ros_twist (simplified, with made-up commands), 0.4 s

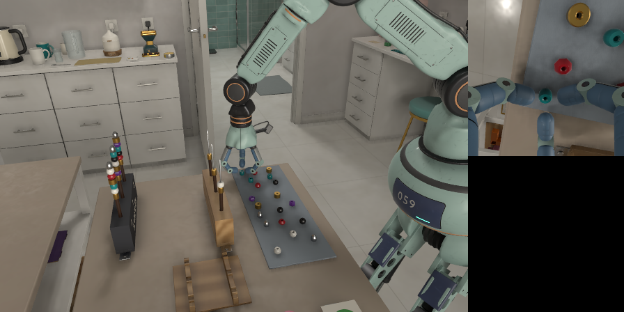R 375 -341 14, 0 0 -100, 53 85 0, 26, tips 0 -21 133, 18 11 133, -18 10 133. Base. Camera 816 456 562, -41 -78 -48, -88 48 -3

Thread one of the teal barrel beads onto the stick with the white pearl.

twist: {linear: {x: 0.000, y: -0.001, z: -0.035}, angular: {x: 0.00, y: 0.00, z: 0.00}}
gripper: {position: 0.026}
thumb: {thumb_x: 0.000, thumb_y: 0.000, thumb_z: 0.000}
index: {index_x: 0.000, index_y: 0.000, index_z: 0.000}
middle: {middle_x: 0.000, middle_y: 0.000, middle_z: 0.000}
cmd_vel: {linear: {x: 0.000, y: 0.000}, angular: {z: 0.000}}
